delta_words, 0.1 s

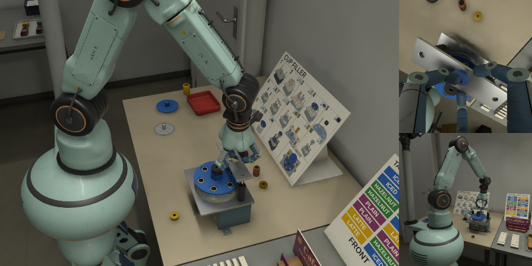R 86 737 797, -1 99 14, 29 14 -95, 33, tips 0 -18 131, 27 6 135, -27 7 135. Base. Camera 1727, -1 62 78, 100 2 0

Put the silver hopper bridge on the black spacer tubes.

R right 1 tipaway 2 tipleft 1 close 15t500500500i479498490m521496490 B500500500
